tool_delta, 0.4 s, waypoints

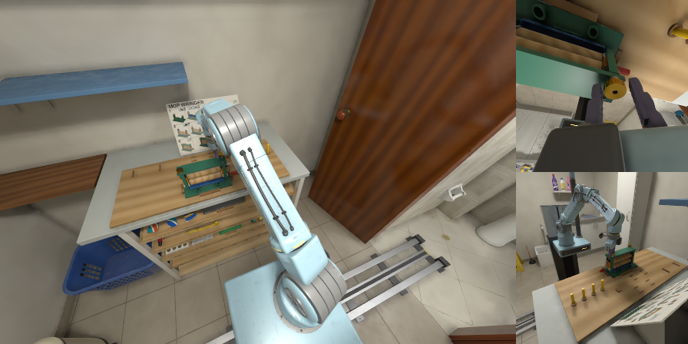R -191 528 625, 1 100 0, 62 0 78, 35. Base. Camera 1544, 0 72 70, 100 0 0

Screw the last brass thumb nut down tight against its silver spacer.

R487506500500500395500 B500500500
